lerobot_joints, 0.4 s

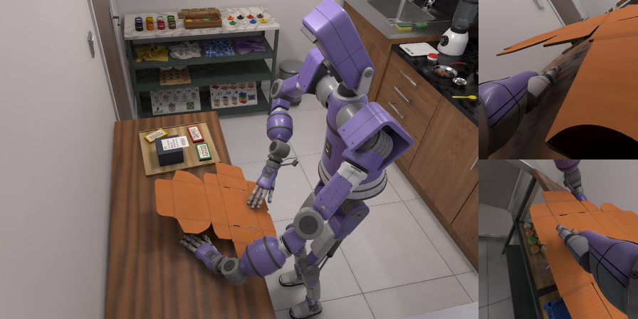R joints 28 54 -80 121 -9 -35 50, 243 -72 807, 10 9 -99, 68 72 14, 28, tips 56 104 74, 27 143 97, 4 151 105, -17 144 98. L joints 51 23 -46 29 127 -50 -106, 550 166 798, 23 -35 -91, -51 75 -42, 28, tips 56 -104 74, 26 -140 101, 4 -153 102, -17 -145 97. Torso joints 527. Base. Camera 619 964 2030, -18 -72 -67, -98 22 2
{"right_j1.pos": 27.5, "right_j2.pos": 53.9, "right_j3.pos": -80.2, "right_j4.pos": 120.6, "right_j5.pos": -8.9, "right_j6.pos": -35.0, "right_j7.pos": 50.3, "right_grip.pos": 29, "right_thumb_x.pos": 55.6, "right_thumb_y.pos": 104.2, "right_thumb_z.pos": 73.9, "right_index_x.pos": 27.0, "right_index_y.pos": 143.3, "right_index_z.pos": 97.3, "right_middle_x.pos": 4.2, "right_middle_y.pos": 151.3, "right_middle_z.pos": 104.9, "right_ring_x.pos": -17.5, "right_ring_y.pos": 144.4, "right_ring_z.pos": 98.1, "left_j1.pos": 51.1, "left_j2.pos": 22.7, "left_j3.pos": -45.7, "left_j4.pos": 29.0, "left_j5.pos": 127.2, "left_j6.pos": -49.9, "left_j7.pos": -106.0, "left_grip.pos": 29, "left_thumb_x.pos": 56.0, "left_thumb_y.pos": -103.6, "left_thumb_z.pos": 74.4, "left_index_x.pos": 26.3, "left_index_y.pos": -140.4, "left_index_z.pos": 100.9, "left_middle_x.pos": 4.5, "left_middle_y.pos": -152.9, "left_middle_z.pos": 102.1, "left_ring_x.pos": -17.3, "left_ring_y.pos": -145.0, "left_ring_z.pos": 97.3, "t1.pos": 526.8, "forward.pos": 0.0, "left.pos": 0.0, "turn_left.pos": 0.0}

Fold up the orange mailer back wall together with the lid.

{"right_j1.pos": 28.9, "right_j2.pos": 54.3, "right_j3.pos": -80.1, "right_j4.pos": 121.5, "right_j5.pos": -7.2, "right_j6.pos": -34.6, "right_j7.pos": 49.7, "right_grip.pos": 30, "right_thumb_x.pos": 55.6, "right_thumb_y.pos": 104.3, "right_thumb_z.pos": 73.9, "right_index_x.pos": 26.8, "right_index_y.pos": 143.0, "right_index_z.pos": 97.2, "right_middle_x.pos": 4.2, "right_middle_y.pos": 153.8, "right_middle_z.pos": 99.9, "right_ring_x.pos": -17.5, "right_ring_y.pos": 144.3, "right_ring_z.pos": 97.8, "left_j1.pos": 51.1, "left_j2.pos": 22.7, "left_j3.pos": -45.7, "left_j4.pos": 28.9, "left_j5.pos": 127.2, "left_j6.pos": -50.0, "left_j7.pos": -106.1, "left_grip.pos": 29, "left_thumb_x.pos": 56.2, "left_thumb_y.pos": -103.4, "left_thumb_z.pos": 74.4, "left_index_x.pos": 26.6, "left_index_y.pos": -143.5, "left_index_z.pos": 96.7, "left_middle_x.pos": 4.4, "left_middle_y.pos": -152.9, "left_middle_z.pos": 102.2, "left_ring_x.pos": -17.2, "left_ring_y.pos": -145.1, "left_ring_z.pos": 97.2, "t1.pos": 526.8, "forward.pos": 0.0, "left.pos": 0.0, "turn_left.pos": 0.0}
